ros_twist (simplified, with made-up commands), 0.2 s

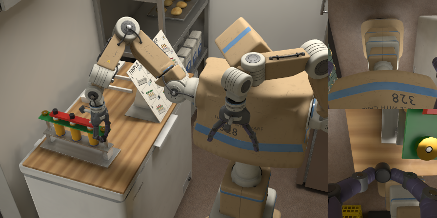R 170 -561 202, 1 0 -100, -100 8 -1, 14, tips 0 -15 145, 0 15 146. L 284 -10 434, 0 0 -100, 0 -100 0, 126, tips 0 75 146, 0 -74 147. Base. Camera 1286 194 1390, -72 -31 -63, -36 93 -5

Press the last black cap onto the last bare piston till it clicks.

right_twist: {linear: {x: -0.057, y: -0.123, z: 0.074}, angular: {x: 0.00, y: 0.02, z: -1.74}}
right_gripper: {position: 0.000}
right_thumb: {thumb_x: 0.000, thumb_y: 0.000, thumb_z: 0.000}
right_index: {index_x: 0.000, index_y: 0.000, index_z: 0.000}
left_twist: {linear: {x: 0.000, y: 0.000, z: 0.000}, angular: {x: 0.00, y: 0.00, z: 0.00}}
left_gripper: {position: 0.126}
left_thumb: {thumb_x: 0.000, thumb_y: 0.000, thumb_z: 0.000}
left_index: {index_x: 0.000, index_y: 0.000, index_z: 0.000}
cmd_vel: {linear: {x: 0.000, y: 0.000}, angular: {z: 0.00}}
